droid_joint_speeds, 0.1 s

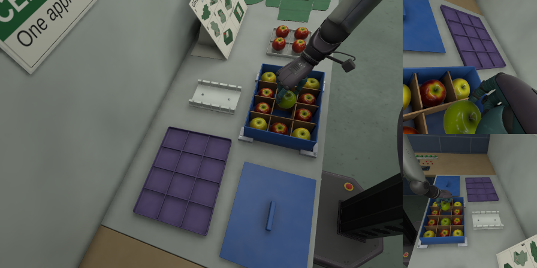R joints 41 47 0 115 -109 -40 29, 407 -149 136, 1 1 -100, 71 71 1, 38, tips 15 10 125, 15 81 126, 6 45 63, -10 43 56, -22 42 50. Torso joints 869. Base. Camera 451 376 770, 27 -42 -87, -94 -33 -13

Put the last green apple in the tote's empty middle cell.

[0.03, 0.44, 0.08, -0.17, 0.22, 0.15, -0.39, 0.77, 0.000, 0.000, 0.000, 0.000, 0.000, 0.000, 0.000, 0.000, 0.000, 0.000, 0.000, 0.000, 0.000, 0.000, 0.000, 0.000, 0.000, 0.000, 0.00]
